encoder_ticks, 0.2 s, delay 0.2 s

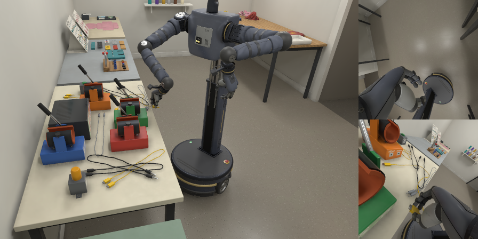R joints 68 11 -109 82 -110 103 13, 440 -110 874, 12 -5 -99, -36 -93 0, 12, tips 14 33 124, 25 60 125, 6 60 124, -10 43 56, -22 42 51. L joints 114 69 -118 96 -74 97 -67, 441 370 1132, -23 -63 -74, 14 -78 62, 30, tips 15 -24 124, 23 -69 125, 6 -69 125, -10 -40 66, -21 -39 60. Torso joints 830. Base. Camera 1502 1018 1711, -65 -56 -52, -67 74 4
2821,2170,806,2981,800,3221,2194,12,14,33,124,25,60,125,6,60,124,-10,43,56,-22,42,51,3344,2829,705,3145,1211,3149,1289,30,15,-24,124,23,-69,125,6,-69,125,-10,-40,66,-21,-39,60,830,0,0,2048

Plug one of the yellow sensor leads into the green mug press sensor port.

2772,2050,864,2808,877,3237,2291,0,19,62,112,22,45,119,5,46,118,-10,43,56,-21,41,51,3344,2828,705,3145,1211,3149,1290,30,15,-24,125,23,-69,125,6,-69,125,-10,-40,67,-21,-39,60,830,0,0,2048
